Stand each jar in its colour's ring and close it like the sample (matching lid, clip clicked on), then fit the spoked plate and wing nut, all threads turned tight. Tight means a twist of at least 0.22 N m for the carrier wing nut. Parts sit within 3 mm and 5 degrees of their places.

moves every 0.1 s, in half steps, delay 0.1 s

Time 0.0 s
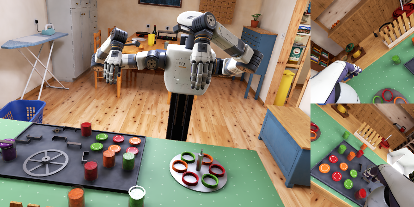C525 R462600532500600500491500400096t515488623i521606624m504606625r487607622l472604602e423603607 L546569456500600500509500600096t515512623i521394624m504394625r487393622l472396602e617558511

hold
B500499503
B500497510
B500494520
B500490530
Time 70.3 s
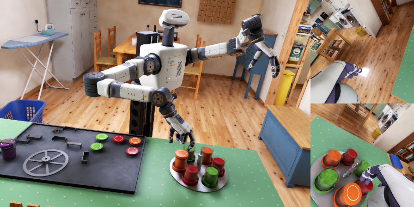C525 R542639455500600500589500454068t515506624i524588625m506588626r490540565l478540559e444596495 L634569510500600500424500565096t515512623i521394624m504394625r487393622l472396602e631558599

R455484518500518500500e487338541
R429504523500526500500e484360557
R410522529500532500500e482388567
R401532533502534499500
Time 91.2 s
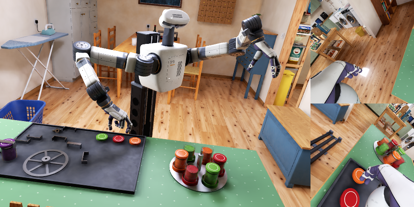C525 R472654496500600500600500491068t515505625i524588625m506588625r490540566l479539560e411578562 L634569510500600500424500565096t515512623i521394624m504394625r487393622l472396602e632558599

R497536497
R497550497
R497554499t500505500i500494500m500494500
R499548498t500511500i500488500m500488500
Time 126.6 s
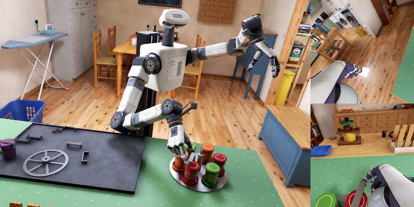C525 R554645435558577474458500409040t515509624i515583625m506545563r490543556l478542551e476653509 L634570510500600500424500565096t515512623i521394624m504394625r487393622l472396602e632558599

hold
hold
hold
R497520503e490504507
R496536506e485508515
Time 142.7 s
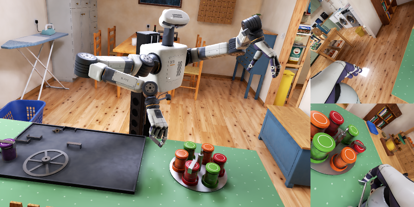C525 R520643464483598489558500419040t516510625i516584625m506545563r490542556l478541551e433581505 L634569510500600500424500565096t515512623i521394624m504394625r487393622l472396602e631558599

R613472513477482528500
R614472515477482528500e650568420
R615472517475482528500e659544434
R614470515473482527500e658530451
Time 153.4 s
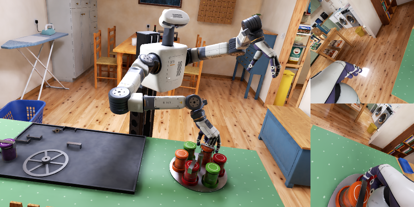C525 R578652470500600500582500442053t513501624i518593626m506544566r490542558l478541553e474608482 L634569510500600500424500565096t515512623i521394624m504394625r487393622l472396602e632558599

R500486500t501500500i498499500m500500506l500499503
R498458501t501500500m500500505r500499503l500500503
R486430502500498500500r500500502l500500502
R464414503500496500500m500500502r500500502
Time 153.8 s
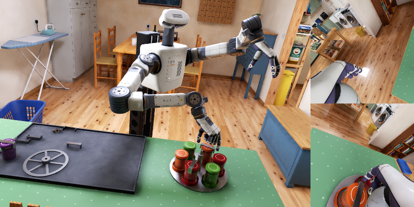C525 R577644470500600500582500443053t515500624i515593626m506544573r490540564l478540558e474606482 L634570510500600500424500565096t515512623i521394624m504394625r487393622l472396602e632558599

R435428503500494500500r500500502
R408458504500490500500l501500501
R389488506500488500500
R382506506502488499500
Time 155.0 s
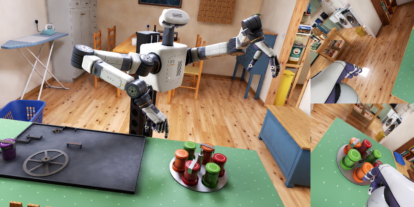C525 R515641472500600500592500461053t515500624i515593626m506544574r490540566l479540559e424573518 L634569510500600500424500565096t515512623i521394624m504394625r487393622l472396602e632558599

R386516505501488502500
R384518506501488502500
R384518506500488500500
R387518507500488500500
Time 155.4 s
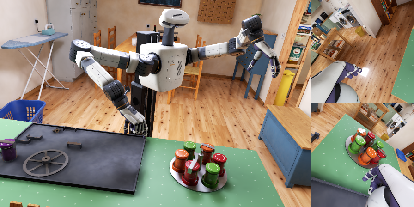C525 R491644473500600500595500469053t515500624i515593626m506544574r490540566l479540559e417571535 L634569510500600500424500565096t515512623i521394624m504394625r487393622l472396602e632558599

R384518506501488502500
R384518506501488502500
R386516505500488500500
R384516506500488500500
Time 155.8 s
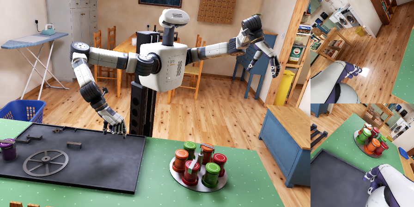C525 R467648474501600500597500477053t515500624i515593626m506544574r490540566l479540559e412576547 L634569510500600500424500565096t515512623i521394624m504394625r487393622l472396602e632558599

R384518506501488502500
R384518506501488502500
R386518505501488502500
R391516505499488503500
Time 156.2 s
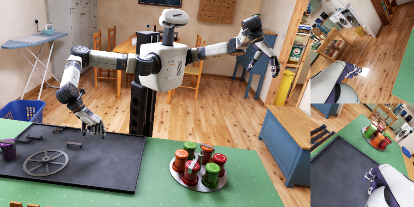C525 R443651475501600500599499485053t515500624i515593626m506544574r490540566l479540559e411582552 L634569510500600500424500565096t515512623i521394624m504394625r487393622l472396602e632558599

R403514504499490503500
R421512505500492500500
R446508502501494502500
R476504500
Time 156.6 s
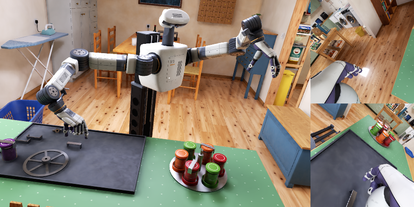C525 R424654476501600500600499491053t515500624i515593626m506544574r490540566l479540559e411586552 L634569510500600500424500565096t515512623i521394624m504394625r487393622l472396602e632558599

hold
hold
R502498499500500500500
R500504500
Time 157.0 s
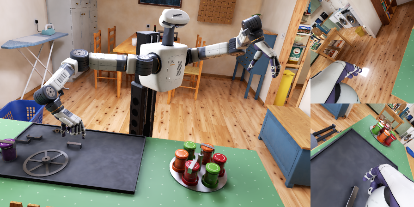C525 R423654476500600500600500492053t515500624i515593626m506544574r490540566l479540559e411586551 L634569510500600500424500565096t515512623i521394624m504394625r487393622l472396602e632558599

R500524500
R498546501
R497554499
R497548499500498500500
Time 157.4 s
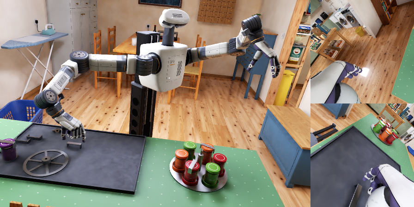C525 R422662476500600500600500492053t515500624i515593626m506544574r490540566l479540559e411590550 L634569510500600500424500565096t515512623i521394624m504394625r487393622l472396602e632558599

R500530500
hold
hold
Rt500506500i500495500
Rt500512500i500489500
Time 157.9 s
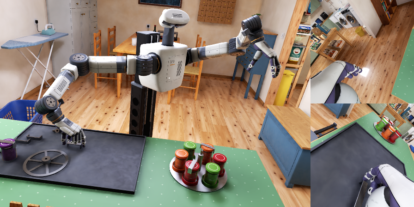C525 R422666476500600500600500493053t515500624i515593626m506544574r490540566l479540559e411592549 L634569510500600500424500565096t515512623i521394624m504394625r487393622l472396602e632558599

Rt500512500i500489500
Rt500501500i500499500
Rt501510500i501490500m500500498r500501499l500500499
Rt502521498i502479498m500500497r500500497l500500497
Rt502529496i503472496m500500497
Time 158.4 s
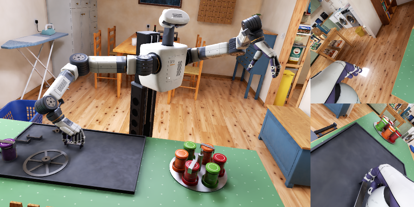C525 R422666476500600500600500493040t515509624i515585626m506544573r490540565l479540559e411592549 L634569510500600500424500565096t515512623i521394624m504394625r487393622l472396602e632558599

Ri502473496m500500497r500500497l501500498
Rt501530495i502470495m500500497r500500497l501501498
Rm500500497r500500497l501501498
Rm500500497r500500497l500500498
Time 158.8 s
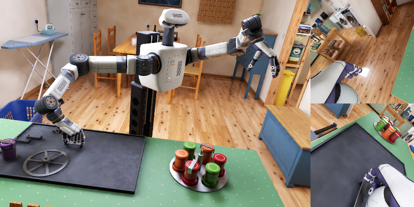C525 R422666476500600500600500493039t515510625i515584626m506544569r490540561l479540555e411592549 L634569510500600500424500565096t515512623i521394624m504394625r487393622l472396602e632558599

Rm500500497r500500497l500500498
R513494499500502500500
R536482497500506500500m500500497r500501498l500501498
R566474497500512500500
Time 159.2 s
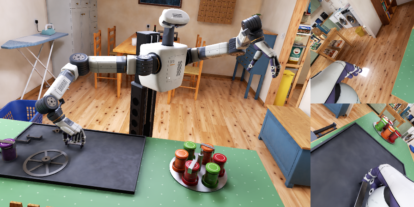C525 R424665476500600500600500492039t515510625i515584626m506544566r490540558l479541553e411591549 L634569510500600500424500565096t515512623i521394624m504394625r487393622l472396602e632558599

R591472497500516500500
R605474495500518500500t503530495m500501499r499501499l500501499
R609476495499518498500e501470502
R611478494499520498500
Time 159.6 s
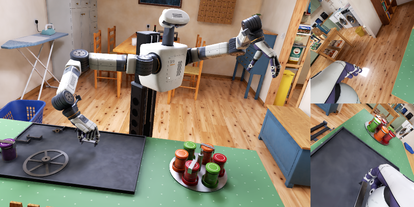C525 R446659475500600500598500480039t515510625i515584626m506545563r490541557l478542551e411585552 L634569510500600500424500565096t515512623i521394624m504394625r487393622l472396602e632558599

R609478495499520498500r500502499
R611476494499518498500
R611476494500518500500
R609478495500520500500
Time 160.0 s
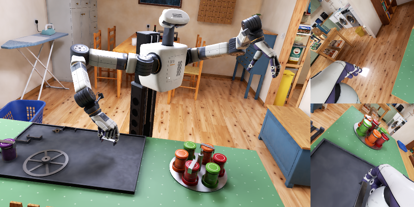C525 R466655474500600500595500468039t515510625i515584626m506545563r490543556l478542551e411580550 L634569510500600500424500565096t515512623i521394624m504394625r487393622l472396602e632558599

R611478494500520500500
R611476494499520498500
R611476494499518498500
R611478494501520497500
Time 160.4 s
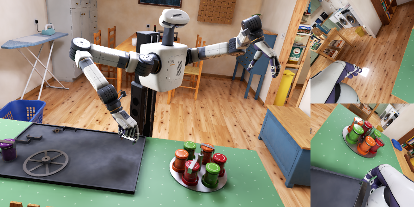C525 R491649473499600500589500454039t515510625i515584626m506545563r490543556l478542551e417567535 L634569510500600500424500565096t515512623i521394624m504394625r487393622l472396602e632558599

R612478496502520499500
R612478496502520499500e538492424
R612478496499520498500e535534421
R610478492499520498500
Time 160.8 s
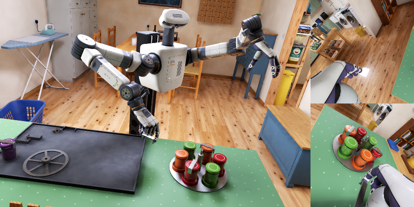C525 R512646473499600501583501444039t515510625i515584626m506545563r490543556l478542551e424563523 L634570510500600500424500565096t515512623i521394624m504394625r487393622l472396602e632558599

R610476492499520498500
R608476491500520500500
R610476492500520500500
R610482492500520500500
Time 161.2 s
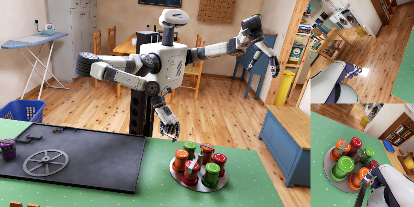C525 R534641472500600501575501433039t515510625i515584626m506545563r490543556l478542551e433578505 L634569510500600500424500565096t515512623i521394624m504394625r487393622l472396602e632558599

R609490495499520498500
R592506496500516500500
R563526498498510501500
R533532501498506501500
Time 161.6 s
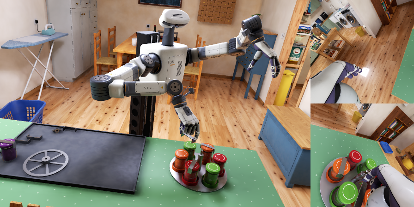C525 R555640471500600501566500425039t515510625i515584626m506545563r490543556l478542551e453598489 L634570510500600500424500565096t515512623i521394624m504394625r487393622l472396602e632558599

R512520501
hold
hold
hold
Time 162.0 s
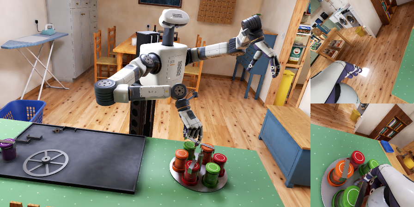C525 R558644471500600500564500423039t515510625i515584626m506545563r490543556l478542551e458602487 L634569510500600500424500565096t515512623i521394624m504394625r487393622l472396602e632558599

R501516502
R499534503
R499540503
R498534501
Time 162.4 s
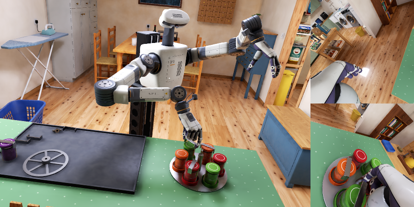C525 R558648471500600500564500423039t515510625i515584626m506545563r490543556l478542551e458603487 L634569510500600500424500565096t515512623i521394624m504394625r487393622l472396602e632558599

R500518500
hold
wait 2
R500510500t502534493i503466493
R500516500t503537491i504463491
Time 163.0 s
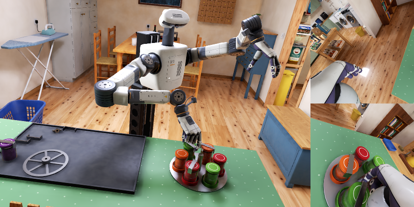C525 R557651471500600500564500423039t515510625i515584626m506545563r490543556l478542551e458604488 L634569510500600500424500565096t515512623i521394624m504394625r487393622l472396602e632558599

R500524500t503538491i504462491
R500530500
R500536500
R497540499
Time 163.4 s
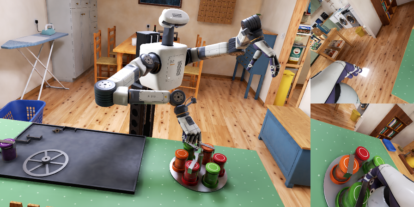C525 R558651471501600499564498423039t514510624i515584625m506545563r490543556l478542551e458604488 L634569511500600500424500565096t515512623i521394624m504394625r487393622l472396602e632558599

hold
R497534499
R498524501
R498512501
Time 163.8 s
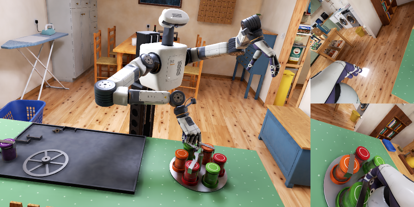C525 R558652471502600498564498423039t514510624i515584625m506545563r490543556l478542551e457604488 L634569511500600500424500565096t515512623i521394624m504394625r487393622l472396602e632558599

R498502501
R498494501
R498488501
R498484501
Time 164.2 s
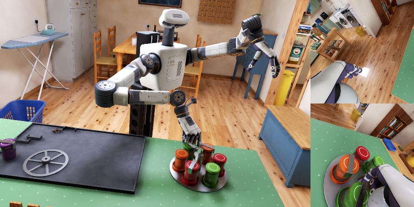C525 R558651471500600500564499423039t514510624i516584625m506545563r490543556l478542551e458604488 L634570510500600500424500565096t515512623i521394624m504394625r487393622l472396602e632558599

R500486500
R501492502
hold
hold
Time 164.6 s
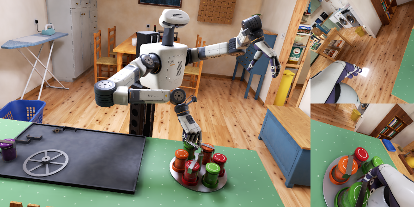C525 R558650471500600500564499424039t514510624i516584625m506545563r490543556l478542551e458604487 L634569510500600500424500565096t515512623i521394624m504394625r487393622l472396602e632558599

hold
R498504501
R498510501
R498510501
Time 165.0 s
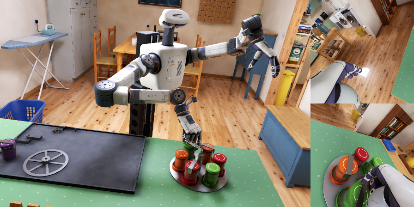C525 R558651471500600500564500424039t514510624i516584625m506545563r490543556l478542551e457604488 L634569510500600500424500565096t515512623i521394624m504394625r487393622l472396602e632558599

Rt503530495i502472495
Rt500510500i500490500
Rt500499500i500501500
Rt500497500i500503500
Rt500495500i500504500
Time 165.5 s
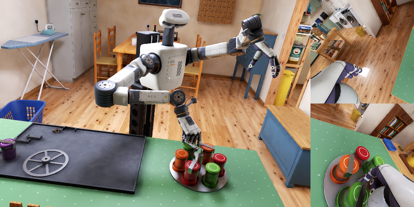C525 R557651471500600500564500423041t514509625i516585626m506545563r490543556l478542551e457604488 L634569510500600500424500565096t515512623i521394624m504394625r487393622l472396602e632558599

Rt500490500i499509500m500499505r500498504l501498503
Rt500494500i499506500m500498507r500499504l500499503
Rt501498500i500501500m500499507r500498507l501498505
R500486500t501500500i500500499m500500506l500499503
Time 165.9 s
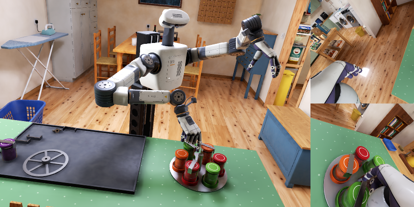C525 R557651471500600500564500424053t514500625i515594626m506544568r490541559l478541553e457604488 L634569510500600500424500565096t515512623i521394624m504394625r487393622l472396602e632558599

R497458499r500500503
R474442501500504500500i500501500r500500502l500500502
R438446504500510500500m500500501r500500502
R407460507501514502500r500500502
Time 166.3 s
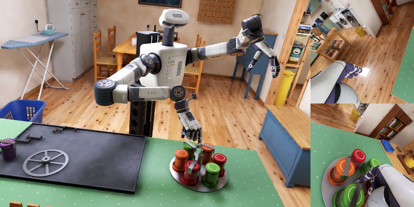C525 R556644471500600500564500423053t515500625i515593625m506544573r490541564l478540557e456601488 L634570510500600500424500565096t515512623i521394624m504394625r487393622l472396602e632558599

R391474507501518502500l500500502
R387482507500518500500r500500501e410402578
R387484507500518500500e418400591
R387482507500518500500e426406603
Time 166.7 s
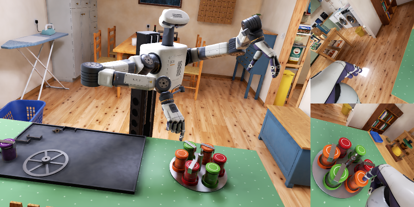C525 R532638472500600500553500415053t515500625i515593625m506543574r490541566l478540559e434578504 L634569510500600500424500565096t515512623i521394624m504394625r487393622l472396602e632558599

R385484507503518501500l501499500e436412612
R387484507502518499500e448428615
R389484506500518500500
R389484506501518502500
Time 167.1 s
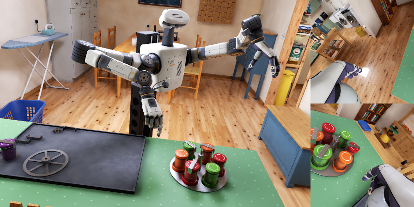C525 R511634473500600500543500410053t515500625i515593625m506543574r490540566l479539559e424565522 L634569510500600500424500565096t515512623i521394624m504394625r487393622l472396602e632558599

R387484507501518502500
R384484506500520500500
R384484506499520503500
R393488506500522504500
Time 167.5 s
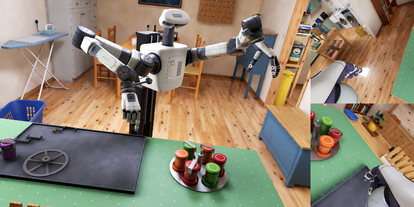C525 R488631474500600500531500405053t515500625i515593625m506543574r490540566l479539559e419555546 L634570510500600500424500565096t515512623i521394624m504394625r487393622l472396602e632558599

R406494505500524504500e502488567
R414498503500526504500e484534557
R417500504499528507500e465594553
R417504504500530509500e454650545
